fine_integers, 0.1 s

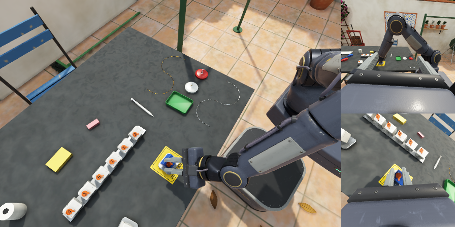R 563 -366 72, 39 -68 -62, -64 -68 35, 20. L 295 72 400, 9 -99 -7, -100 -9 -4, 110. Camera 663 -274 677, -35 -32 -88, -69 72 2
56260,-36560,7176,22833,-6873,8427,2044,29489,7221,39975,13075,-12506,12695,11000

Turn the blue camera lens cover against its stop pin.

56276,-36728,6979,22835,-6880,8436,1730,29487,7214,39971,13072,-12513,12698,11000
